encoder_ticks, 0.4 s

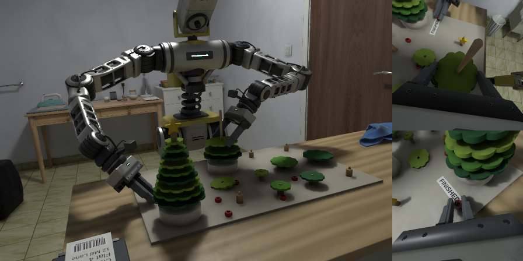R joints 58 61 -86 67 -43 45 -86, 518 -332 27, 35 61 -71, 87 -50 0, 19. L joints 64 30 -83 102 -94 47 -28, 400 -57 116, -1 -71 -71, -100 2 0, 92. Torso joints 423. Base. Camera 1219 -460 377, -91 34 -24, 37 93 -6
2706,2737,1075,2810,1562,2558,1068,19,2773,2392,1102,3208,983,2580,1725,92,423,0,0,2048

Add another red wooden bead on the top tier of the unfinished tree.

2705,2735,1075,2807,1563,2558,1066,16,2760,2390,1096,3197,977,2569,1713,110,423,0,0,2048
